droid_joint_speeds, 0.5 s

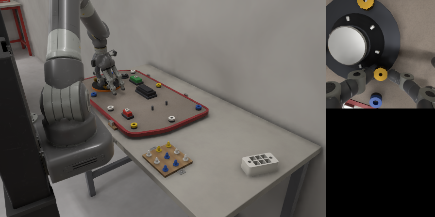R joints -68 39 -9 91 -5 54 109, 353 552 929, 3 8 -100, 39 -92 -6, 23, tips 0 -24 175, 30 95 176, 0 22 178, -30 95 176. Torso joints 762. Base. Camera -52 -757 1516, 43 76 -48, 86 -50 -2

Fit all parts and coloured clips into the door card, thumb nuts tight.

[-0.01, -0.09, -0.02, -0.03, -0.06, 0.15, -0.03, 0.76, 0.000, -0.009, 0.001, 0.000, 0.052, -0.032, 0.000, 0.012, 0.000, 0.000, 0.049, -0.030, 0.000, 0.000, 0.000, 0.002]
